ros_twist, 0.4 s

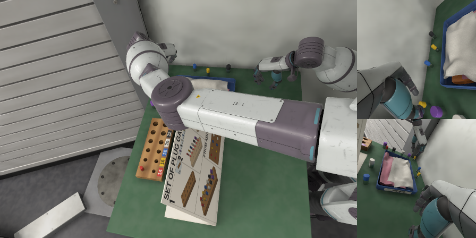R 442 -101 88, 0 -1 -100, 100 9 0, 36, tips 21 29 154, 30 86 154, 6 86 154. L 892 95 85, 35 -7 -93, 21 98 0, 14, tips 21 -34 153, 23 -82 155, 9 -54 93. Base. Camera 122 564 945, 47 -27 -84, -68 -72 -14

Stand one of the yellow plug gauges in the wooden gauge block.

right_twist: {linear: {x: 0.000, y: 0.000, z: 0.000}, angular: {x: 0.00, y: 0.00, z: 0.00}}
right_gripper: {position: 0.036}
right_thumb: {thumb_x: 0.000, thumb_y: 0.000, thumb_z: 0.000}
right_index: {index_x: 0.000, index_y: 0.000, index_z: 0.000}
right_middle: {middle_x: 0.000, middle_y: 0.000, middle_z: 0.000}
left_twist: {linear: {x: 0.018, y: -0.011, z: -0.009}, angular: {x: 0.00, y: 0.00, z: -0.02}}
left_gripper: {position: 0.014}
left_thumb: {thumb_x: 0.000, thumb_y: 0.000, thumb_z: 0.000}
left_index: {index_x: 0.000, index_y: 0.000, index_z: 0.000}
left_middle: {middle_x: 0.000, middle_y: 0.000, middle_z: 0.000}
cmd_vel: {linear: {x: 0.000, y: 0.000}, angular: {z: 0.000}}
